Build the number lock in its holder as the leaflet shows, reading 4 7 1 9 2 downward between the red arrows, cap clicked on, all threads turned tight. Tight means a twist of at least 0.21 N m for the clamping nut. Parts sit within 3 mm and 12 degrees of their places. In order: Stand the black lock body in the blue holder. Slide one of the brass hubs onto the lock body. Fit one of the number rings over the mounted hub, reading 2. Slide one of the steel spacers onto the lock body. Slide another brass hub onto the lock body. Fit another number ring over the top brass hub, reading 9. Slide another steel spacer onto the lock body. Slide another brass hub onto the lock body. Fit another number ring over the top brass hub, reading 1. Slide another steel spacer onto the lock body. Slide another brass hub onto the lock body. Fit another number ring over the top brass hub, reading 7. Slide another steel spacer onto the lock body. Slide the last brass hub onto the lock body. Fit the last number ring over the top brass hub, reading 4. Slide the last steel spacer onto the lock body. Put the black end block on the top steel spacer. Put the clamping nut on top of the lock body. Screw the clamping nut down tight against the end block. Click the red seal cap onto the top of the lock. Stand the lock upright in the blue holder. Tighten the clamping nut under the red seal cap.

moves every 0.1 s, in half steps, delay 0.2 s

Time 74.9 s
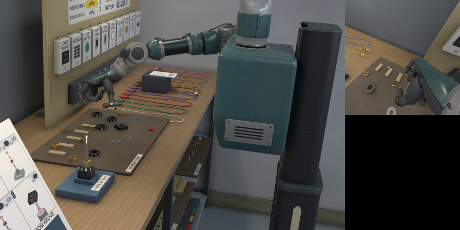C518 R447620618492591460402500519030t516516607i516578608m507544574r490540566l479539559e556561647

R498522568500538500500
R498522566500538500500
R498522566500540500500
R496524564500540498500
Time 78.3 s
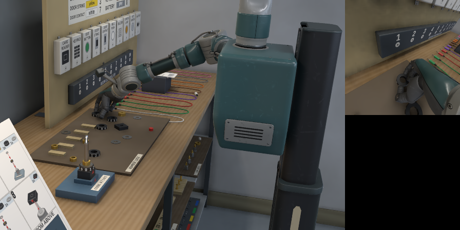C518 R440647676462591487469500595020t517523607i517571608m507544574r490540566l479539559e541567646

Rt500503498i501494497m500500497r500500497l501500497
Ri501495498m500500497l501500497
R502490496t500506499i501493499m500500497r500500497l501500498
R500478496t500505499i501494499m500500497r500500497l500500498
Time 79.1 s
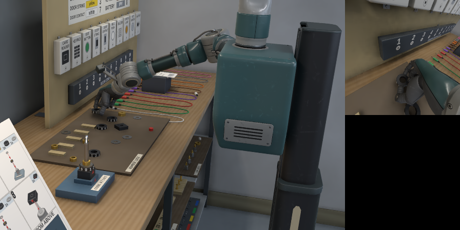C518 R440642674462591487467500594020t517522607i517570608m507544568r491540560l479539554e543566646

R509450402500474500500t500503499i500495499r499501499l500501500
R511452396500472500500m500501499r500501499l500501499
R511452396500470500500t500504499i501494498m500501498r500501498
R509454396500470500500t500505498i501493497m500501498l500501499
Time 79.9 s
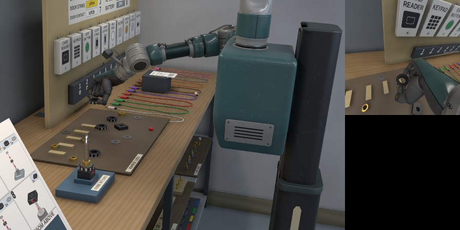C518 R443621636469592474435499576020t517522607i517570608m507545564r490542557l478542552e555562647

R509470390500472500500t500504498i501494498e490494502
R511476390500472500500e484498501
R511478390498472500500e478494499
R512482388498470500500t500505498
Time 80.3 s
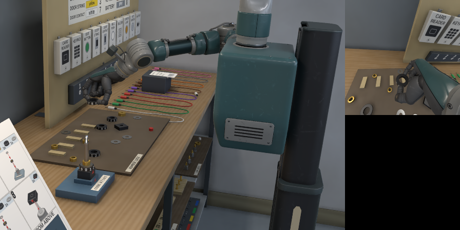C518 R445615614475592469421499562020t517522607i517570608m507545563r490543556l478542551e554561647

R512484388500470500500
R512486388500472500500
R512486388500472500500t499504499
R512486386500472500500
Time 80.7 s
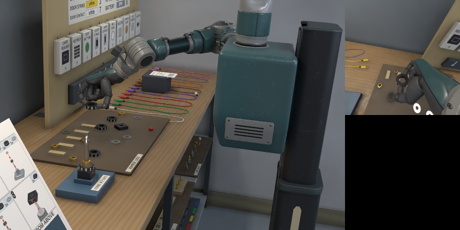C518 R447611591482591464410499544020t517522607i517570608m507545563r490543556l478542551e547560646

R512486386500470500500t500503499i501495499m500500501
R512486388500472498500t500502499i501496499r500500501l501500501
R511488390500472500500m500500502l501499501
R511492392500472500500m500500502r500500502l501499502
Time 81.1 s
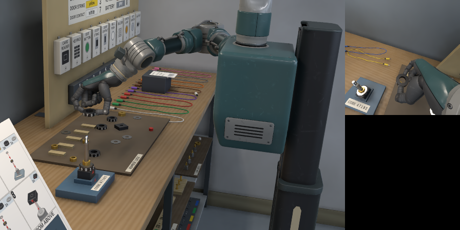C518 R450608568490591461403500525020t517522607i517570608m507545563r490543556l478542551e535560644

R511498398500474500500m500499502r500499502
R511504406500476500500m500499502
R508508422500480500500
R506510442500484500500
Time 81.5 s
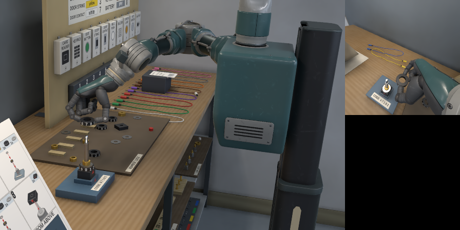C518 R452607546497591460400500506020t517522607i517570608m507544565r490542559l479541553e519560639

R505508464
R505504484500496500500
hold
hold
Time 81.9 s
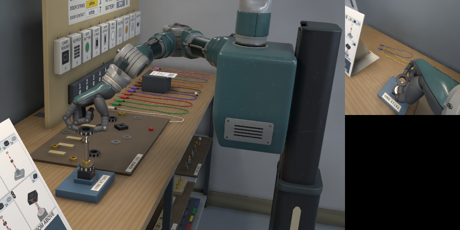C518 R453609536501591460400500497020t517522607i517570608m507544566r490542559l479541553e509562634

hold
R500510502500502500500
R502524504
R502544504
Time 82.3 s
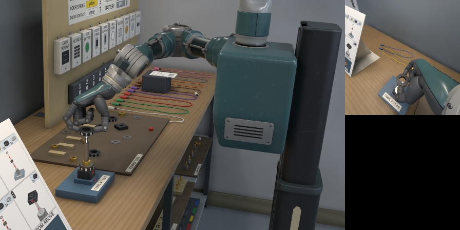C518 R453609536502591459400500496020t517522607i517570608m507544566r490542559l479541553e509562634

R502558500
R500564498
R502562496
R502548496e502524498
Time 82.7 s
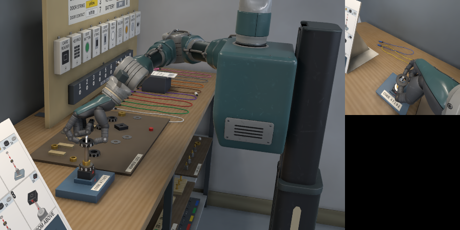C518 R453619537502591459400500497020t517522607i517570608m507544566r490542559l479541553e510567634

R502532498e502514498
R502520498e502506500
R502516498
hold
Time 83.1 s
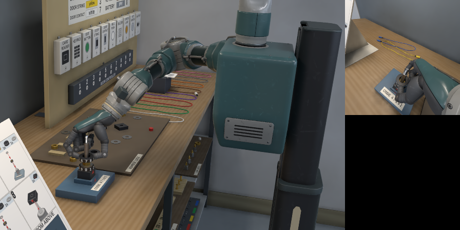C518 R453628537502591459400500497020t517522607i517570608m507544566r490542559l479541553e510572633

hold
hold
R500506498
R500510498500498500500
R502508498
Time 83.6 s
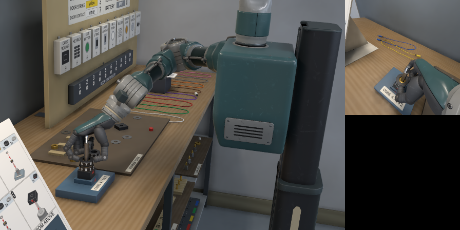C518 R453630537501591459400500497020t517522607i517570608m507544566r490542559l479541553e510573633

R502502498
hold
hold
Rt500501499i500498499
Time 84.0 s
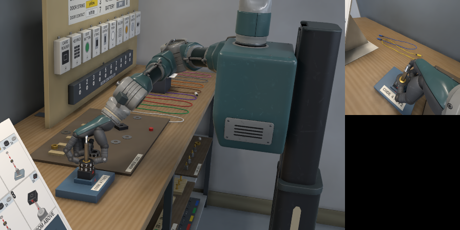C518 R453631537502591459400500496020t517522607i517570608m507544566r490542559l479541553e510574633

Rt500500501i500499500
Rt500499500i500501500
Rt500498500i500502500
Rt500497500i500502500
Rt499497500i500503500
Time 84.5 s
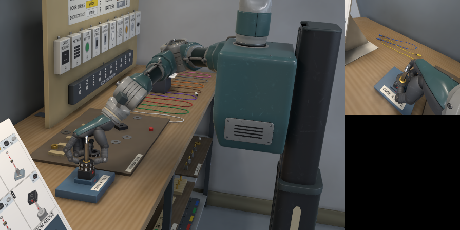C518 R453631537502591459400500496022t517521607i517572608m507544566r490542559l479541553e510574633

Rt499497500i499504500m500500501r500500501l500500501
Rt499499500m500500504r500498503l500499503
Rm500500506r500498503l500499504
Ri500500499r500498503l500499504
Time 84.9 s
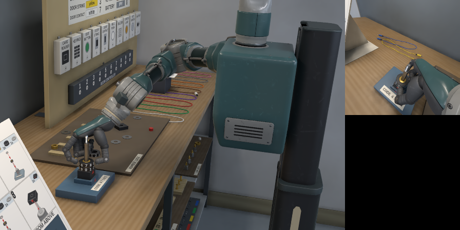C518 R453631537502591459400500496027t516518607i517576608m507544567r490541560l479541554e510574633

R502498498m500500503r500500502l501499503
R502494498m499500502r500500502l500500502
R500480498500496502500r500500502
R500458498500492502500m500500501r500500502l500500501
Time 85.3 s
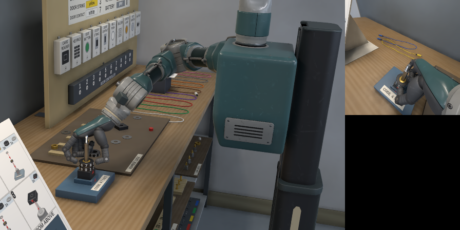C518 R453631537502591459400500496027t516518607i516576607m506544573r490539564l479539559e510574633

R500432498500484500500r500501501
R502408498500474500500r500501501
R502408510502466502500
R503428532502462502500
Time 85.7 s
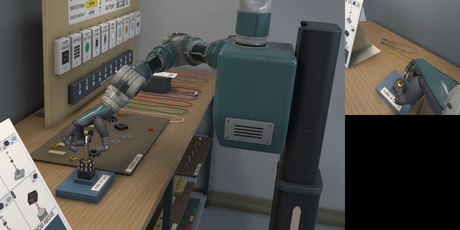C518 R453621537505591460401500488027t516518607i516576607m506544574r490540565l478539559e510569634

R506462558504462502500
R509494584504464504500
R511514598506464504500
R513522604506462504500e565512524
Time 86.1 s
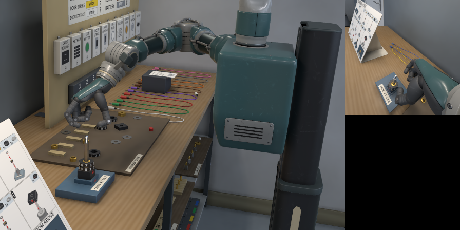C518 R454609546515592464408500462027t516518607i516576607m506544574r490540566l478539560e517558638

R513526604506462504500e555510518
R513530602506462506500
R513534600506462506500
R513536598508462506500
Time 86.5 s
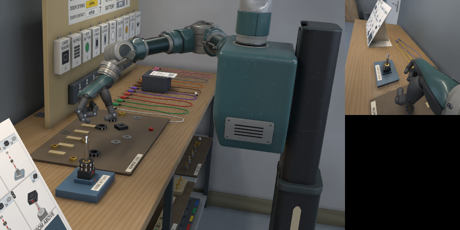C518 R457614569521594472421500439027t516518607i516576607m506544574r490540566l478539560e531560644

R513542594508462504500
R511546592506462504500
R511550588504464506500e492512498
R511554586504464506500e490508498
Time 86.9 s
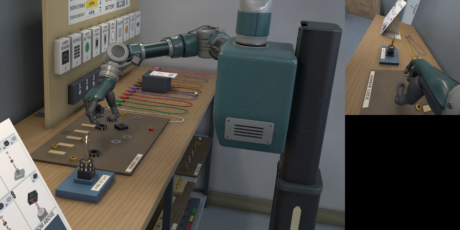C518 R460622589525595481441500420027t516518607i516576607m506544574r490540566l478539560e537564645

R511556582506466506500
R510556578506466504500
R508548564504470504500
R507538546504478502500
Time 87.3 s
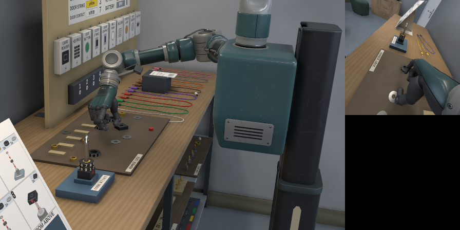C518 R463633608525596489462499407027t516518607i516576607m506544574r490540566l478539560e535566644

R505522528502488502500
R504508510502494500500
hold
hold
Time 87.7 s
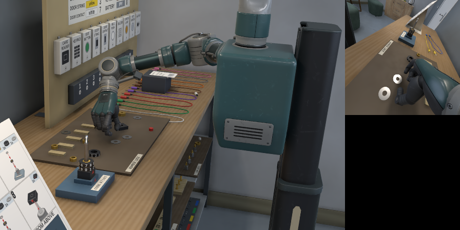C518 R464640617525597493476499403027t516518607i516576607m506544574r490540566l478539560e531569643

hold
R504506488
R509516480
R511524478
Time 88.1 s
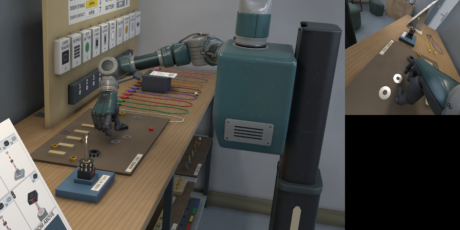C518 R464640617525596493476500403027t516518607i516576607m506544574r490540566l478539560e531569643

R509526482
R506522488
R504516494
hold
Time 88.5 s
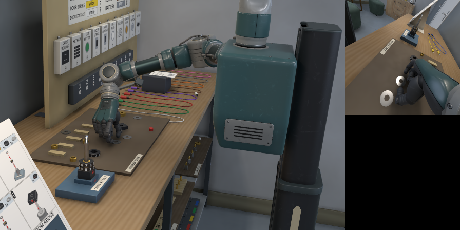C518 R466646614526596494476500403027t516518607i516576607m506544574r490540566l478539560e531571643

hold
Rt501503500i500498500
Rt501505500i501495500
R502504496
Ri500495500
